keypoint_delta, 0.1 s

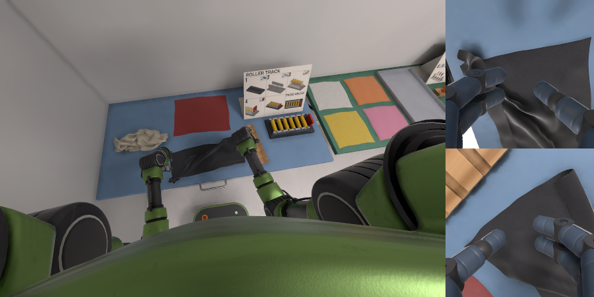R 113 882 419, 0 100 1, -36 1 -93, 28, tips 0 -23 146, 12 22 146, -12 22 147. L -294 881 300, 0 100 0, 4 0 100, 28, tips 0 23 146, 12 -22 147, -12 -22 147. Base. Head -9 66. Camera 1764, 0 91 41, 100 0 0

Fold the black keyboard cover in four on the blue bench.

R500516498492499497506499502t500501500i500500500m500499500 L501520496499499497500500506t500499500i500501500m500501500
